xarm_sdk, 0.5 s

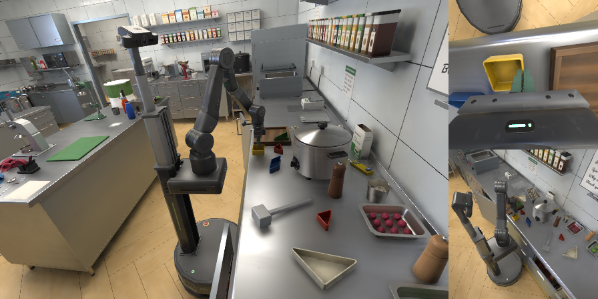R 367 240 53, 0 0 -100, 6 100 0, 3. Base. Camera 398 -993 715, -18 86 -48, 98 14 -11
arm.set_servo_cartesian([367.4, 240.0, 53.1, -179.9, 0.0, 176.7])
arm.set_gripper_position(23)
base.move(0.0, 0.0, 0.0)

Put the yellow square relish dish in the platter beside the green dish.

arm.set_servo_cartesian([416.9, 311.5, 112.6, -179.9, 0.1, 154.6])
arm.set_gripper_position(0)
